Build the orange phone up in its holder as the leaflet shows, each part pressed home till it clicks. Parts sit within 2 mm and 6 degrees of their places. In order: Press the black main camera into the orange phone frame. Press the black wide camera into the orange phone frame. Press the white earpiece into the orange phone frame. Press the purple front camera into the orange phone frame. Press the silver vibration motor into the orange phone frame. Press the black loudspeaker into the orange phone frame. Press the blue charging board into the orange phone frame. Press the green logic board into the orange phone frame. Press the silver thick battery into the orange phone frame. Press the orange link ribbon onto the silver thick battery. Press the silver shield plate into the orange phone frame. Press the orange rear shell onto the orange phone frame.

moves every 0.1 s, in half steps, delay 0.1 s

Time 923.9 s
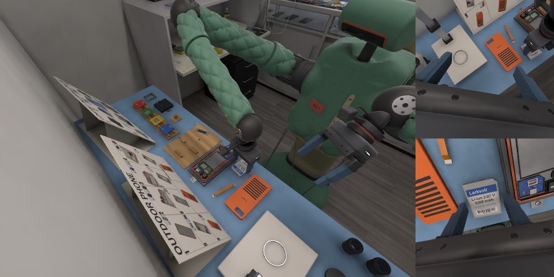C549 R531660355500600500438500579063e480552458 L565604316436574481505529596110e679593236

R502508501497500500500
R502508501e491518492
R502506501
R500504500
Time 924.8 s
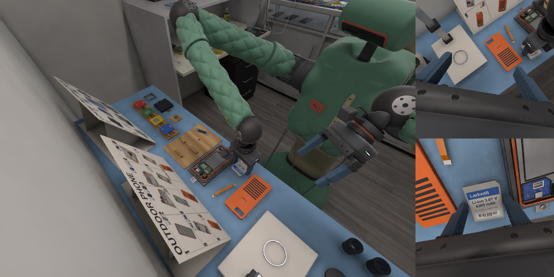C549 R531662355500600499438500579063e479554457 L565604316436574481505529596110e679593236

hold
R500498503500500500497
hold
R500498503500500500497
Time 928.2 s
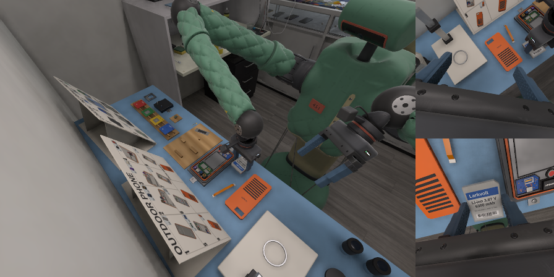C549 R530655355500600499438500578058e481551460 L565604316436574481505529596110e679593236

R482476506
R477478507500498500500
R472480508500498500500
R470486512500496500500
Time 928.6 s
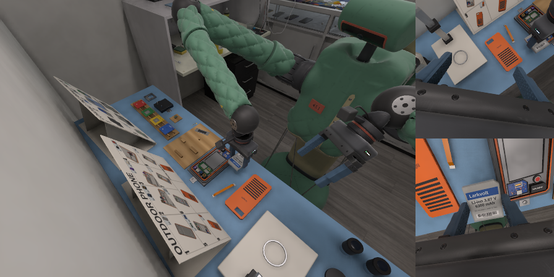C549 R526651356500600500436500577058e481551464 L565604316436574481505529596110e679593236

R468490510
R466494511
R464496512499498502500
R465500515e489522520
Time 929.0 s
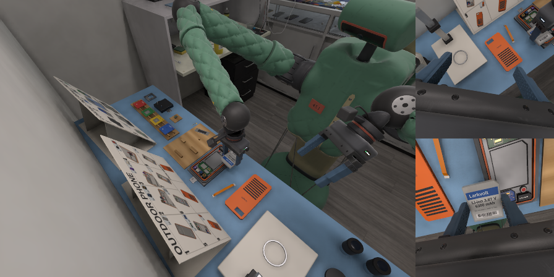C549 R519650358500600499435500576058e480552469 L565604316436574481505529596110e679593236

R465500515500498500500
R467504512500498500500
R470506509500498500500
R471506510500498500500
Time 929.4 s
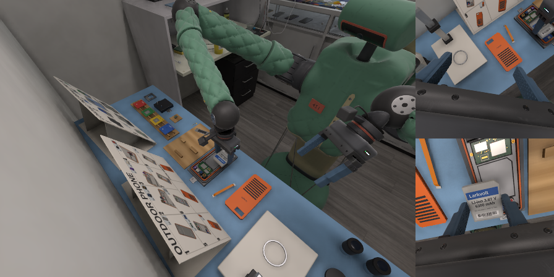C549 R512651360500600499434500575058e479555475 L565604316436574481505529596110e679593236

R473506511500498500500
R476508511502496501500
R478510508
R484508507
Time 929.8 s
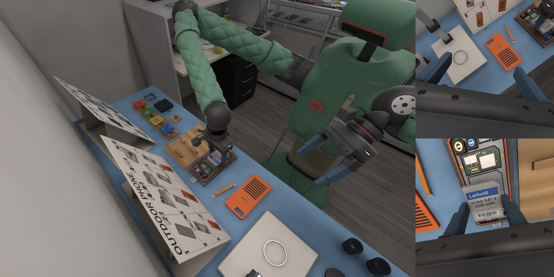C549 R506653362500600500432500573058e478557478 L565604316436574481505529596110e679593236

R489508507e490520502
R493510505e490522497
R497510503500498500500e492516491
R499506502e496506489
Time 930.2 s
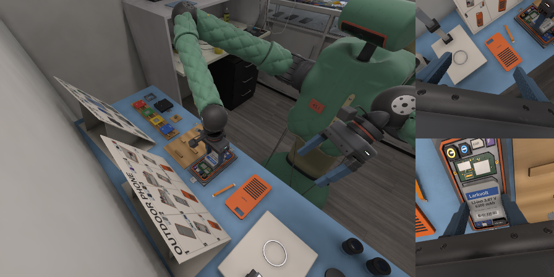C549 R503655363500600500432500573058e477560479 L565604316436574481505529596110e679593236

R500502500
hold
R503498500
R502498501
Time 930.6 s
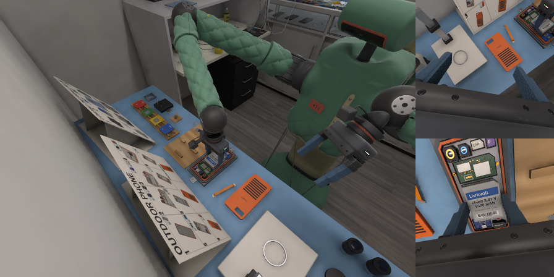C549 R503656363500600500431500573058e477561479 L565604316436574481505529596110e679593236

hold
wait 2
R502498501
R502500501497500500500
hold
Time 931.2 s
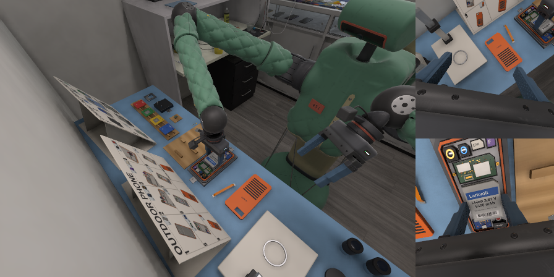C549 R503657363500600500431500573058e477561479 L565604316436574481505529596110e679593236

R502500501
hold
R504498501
R504498501
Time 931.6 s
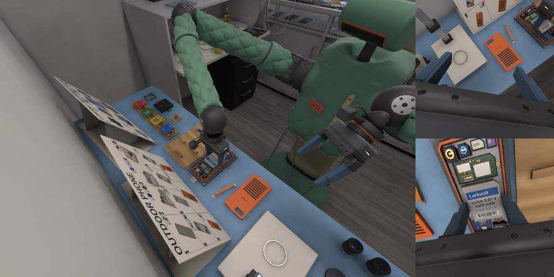C549 R503657363500600499431501573058e477561479 L565604316436574481505529596110e679593236

hold
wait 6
R502498501
R503500503
hold
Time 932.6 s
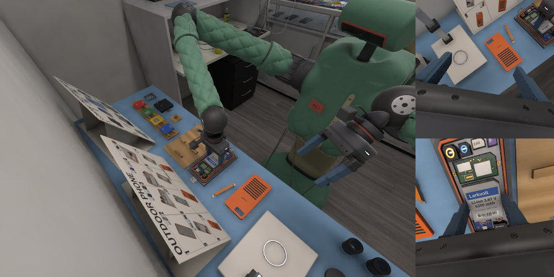C549 R504657362500600499431501573058e477561479 L565604316436574481505529596110e679593236

R500500503
hold
R502500501
hold
R502500501
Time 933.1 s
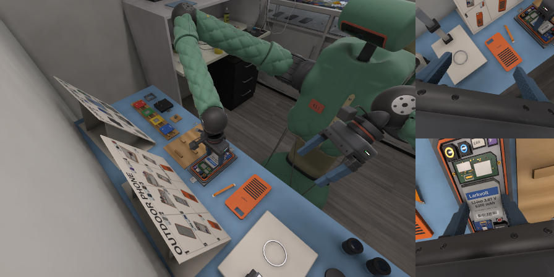C549 R504658363500600499431501573058e477561479 L565604316436574481505529596110e679593236

hold
R502500501
hold
hold
R502498501
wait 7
R502498501500500500506
hold
R500500503
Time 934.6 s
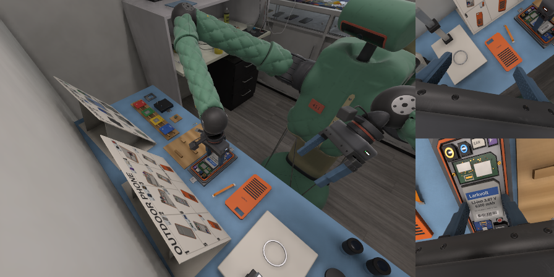C549 R504658363500600499432500573062e477561479 L565604316436574481505529596110e679593236

hold
hold
R502498501
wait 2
R500494500
R501488498
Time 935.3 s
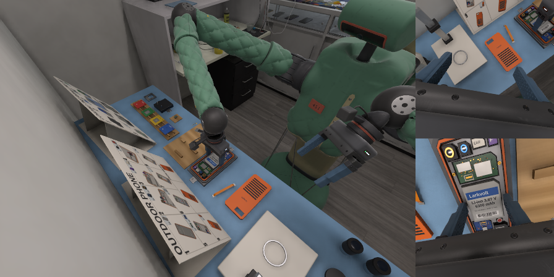C549 R504658363500600499431500573064e477561478 L565604316436574481505529596110e679593236

R503480497
R504474493
R504474485500504500500
R506476477500506500497
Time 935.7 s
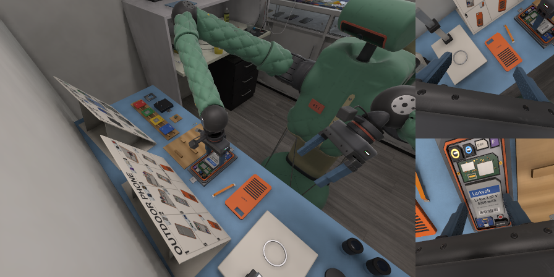C549 R504654361500600499432500573064e477560478 L565604316436574481505529596110e679593236

R508480468500508500500
R510484462500508500500
R513490459500508500497e496500448
R515494456500508500500
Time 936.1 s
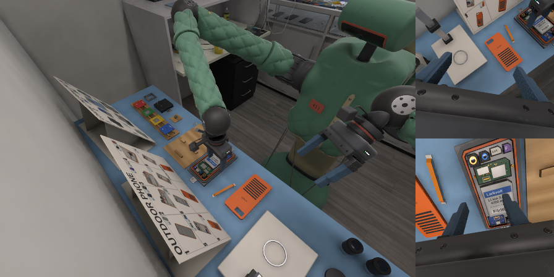C549 R505651354500600499436500577058e479556472 L565604316436574481505529596110e679593236

R515496453500510500497
R514498452500510500500
R515502450499508502497
R515504450499508502500e499506438
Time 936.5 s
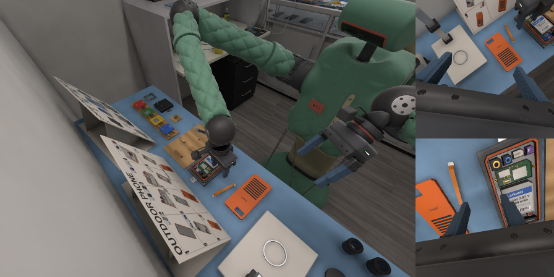C549 R508651344500600500441500581052e479554460 L565604316436574481505529596110e679593236

R513510456498508499497e491524444
R512516460498510499500e479550452
R510520469500510500497e472568462
R506524477500508500500e472574467
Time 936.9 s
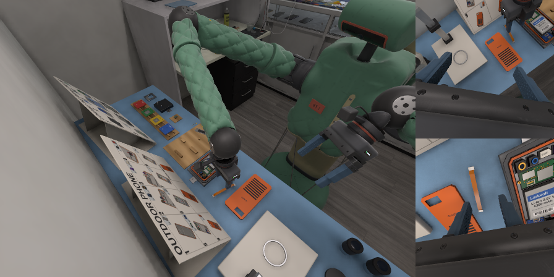C549 R511654334500600500447500585046e478557450 L565604316436574481505529596110e679593236

R503524487500508500497e481556476
R504522495499506502500e487540481
R503514500499504502497e492526488
R502508501
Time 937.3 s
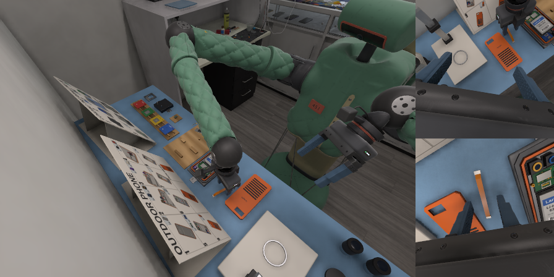C549 R512659331499600500451500587040e474568446 L565604316436574481505529596110e679593236

R500504503500502500497
hold
R500498503500500500497
hold
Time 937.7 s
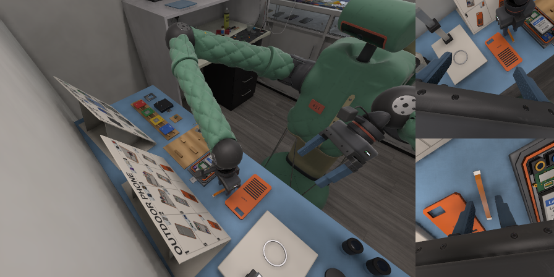C549 R512660331499600500452500588034e474569445 L565604316436574481505529596110e679593236

R500496503498500499497
hold
R500498503500500500497
hold
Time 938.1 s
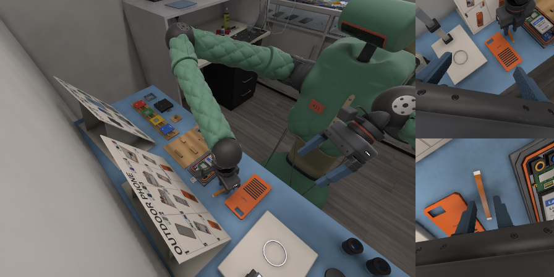C549 R512660331500600500452500588028e474569446 L565604316436574481505529596110e679593236

R500498503500500500497
R500496503
R500496503500500500497
hold
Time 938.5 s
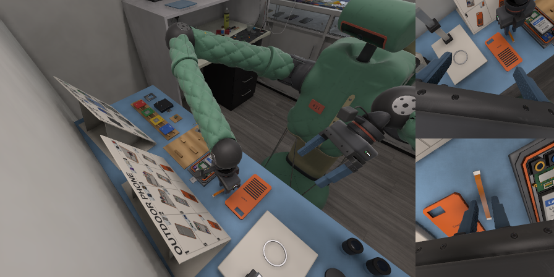C549 R512660331500600500452500588022e474569446 L565604316436574481505529596110e679593236

R500498503500500500497
hold
R500498503500500500496
hold
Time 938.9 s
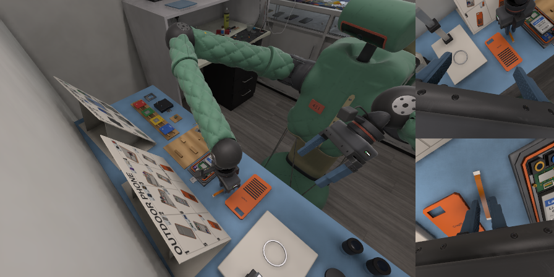C549 R512660331500600500452500588015e474569446 L565604316436574481505529596110e679593236

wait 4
R502498501
R500500500
R500502500497498500500
R499504502
R499504502
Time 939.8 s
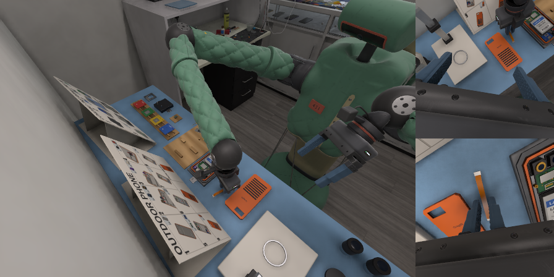C549 R512661331500600500452500588015e474569445 L565604316436574481505529596110e679593236

R500502500
R502500501
R502500501
hold
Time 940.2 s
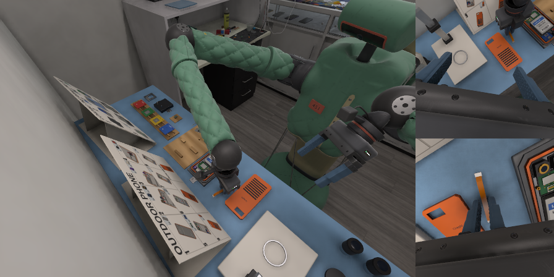C549 R512662330499600499451500587015e474569445 L565604316436574481505529596110e679593236

R500498503
hold
hold
R500498503500500500497
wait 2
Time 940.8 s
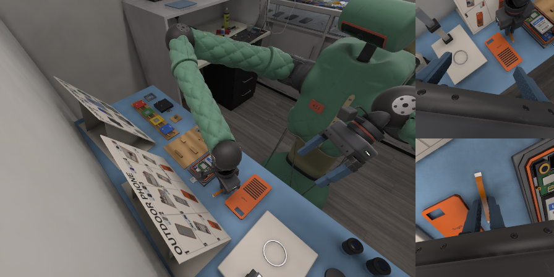C549 R512662331499600499451500587013e474570445 L565604316436574481505529596110e679593236

R500496503500500500497
hold
R502498501500500500497
hold
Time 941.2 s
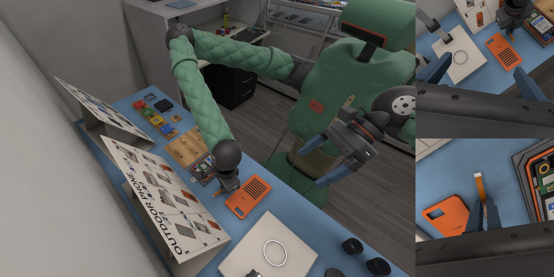C549 R512662331500600499451500587008e474569445 L565604316436574481505529596110e679593236

hold
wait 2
R499494502
R499492502
R499486502
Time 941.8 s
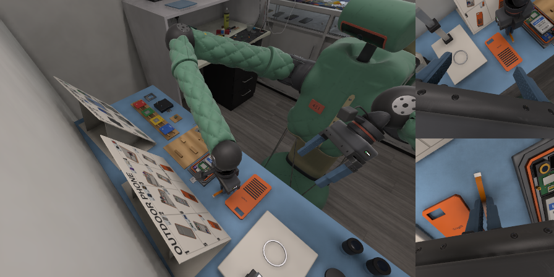C549 R512662330500600499451500587008e474569445 L565604316436574481505529596110e679593236

R499480502e497508497
R499474502498498499500
R498472506500496500500
R498470512500494500500e509476502
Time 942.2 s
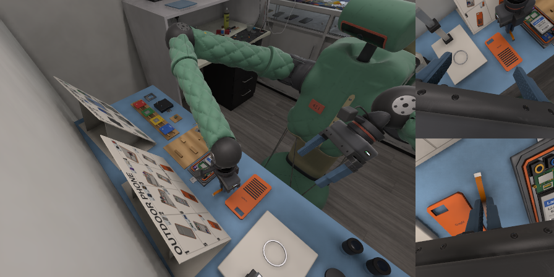C549 R511658330500600499450501587008e474569446 L565604316436574481505529596110e679593236

R499470514500494500500e515462504
R499468520499494502500e511470512
R499470527500492500500
R496474533500492500500
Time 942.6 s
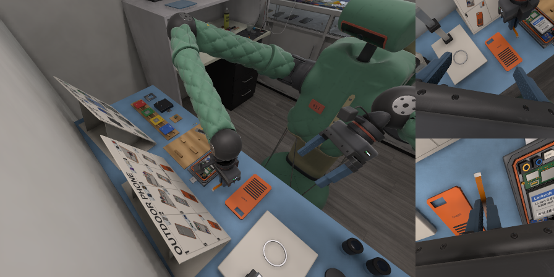C549 R511652333499600499447500585008e476562449 L565604316436574481505529596110e679593236

R494476539500494500500
R494482542500494500500
R495486545500494500500
R493492543500492500500
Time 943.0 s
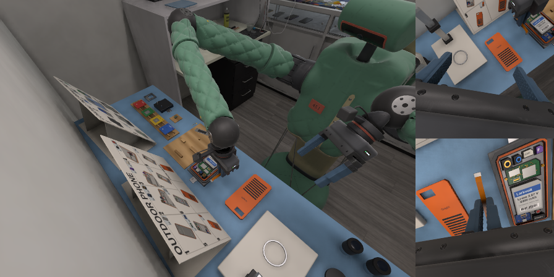C549 R510648341499600499442501582008e476560457 L565604316436574481505529596110e679593236

R494494542500492500500e493516533
R494498542501494498500e493518531
R495502545501494498500e502498530
R494506542502494501500e510480526
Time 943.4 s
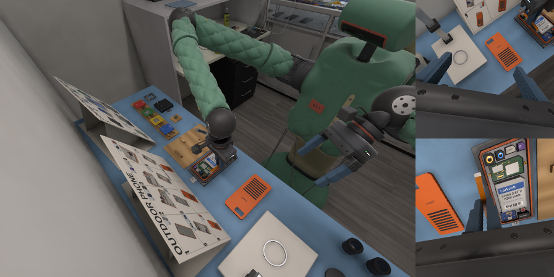C549 R508648350500600499438501579008e476562467 L565604316436574481505529596110e679593236

R493508541502492501500e507488526
R495510535500492500500
R494512529500494500500
R495516522500494500500
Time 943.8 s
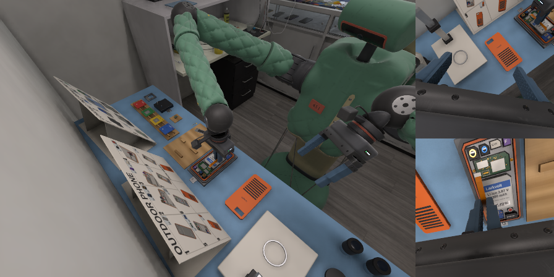C549 R507650357500600499434500575008e477559474 L565604316436574481505529596110e679593236

R499518517500494500500
R500518513
R499514507500498500500
R500510503
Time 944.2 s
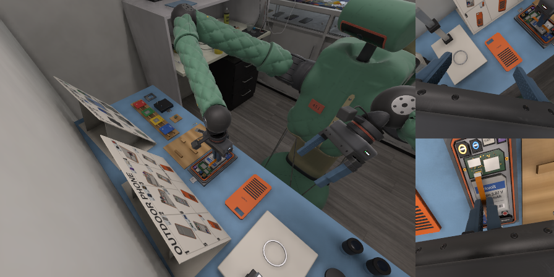C549 R506654360500600499432500573008e476562477 L565604316436574481505529596110e679593236

R500506500
hold
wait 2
R502498504
R502500504
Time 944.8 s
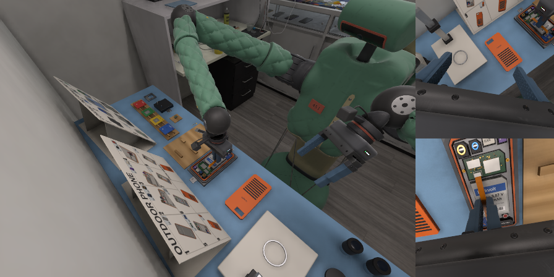C549 R506656360500600499432500573008e476562476 L565604316436574481505529596110e679593236

R502502501
R502504501
R502502501
R502502501
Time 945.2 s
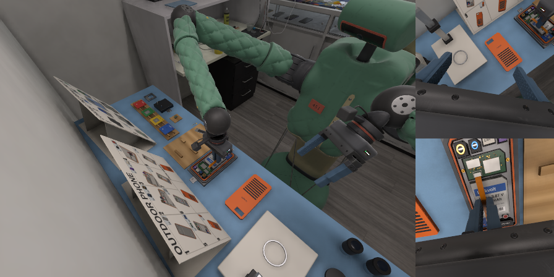C549 R506657360500600499432500573008e476562476 L565604316436574481505529596110e679593236

hold
R502500501
hold
hold
hold
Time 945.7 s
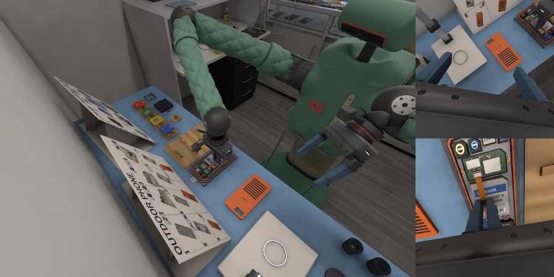C549 R506657360500600499432500573008e476563476 L565604316436574481505529596110e679593236

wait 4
R503498500
hold
hold
hold
R503498503
hold
R502498501
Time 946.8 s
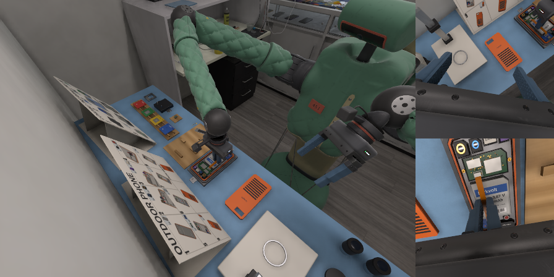C549 R506657360500600500432500573008e476562476 L565604316436574481505529596110e679593236

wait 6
R502498501
hold
R500500503
hold
hold
R500500500
hold
hold
hold
R500502503500500500507
